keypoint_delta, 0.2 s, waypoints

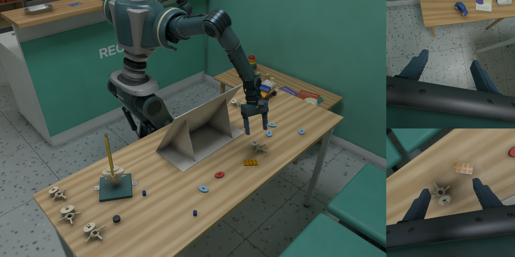R 276 855 1152, 14 94 -31, -91 0 -41, 78. L -3 702 2180, 49 85 19, 37 -1 -93, 78. Base. Camera 1006, 0 59 80, 100 0 0

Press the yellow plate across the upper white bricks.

R494533477492500481482499509 L500500500 B500500500
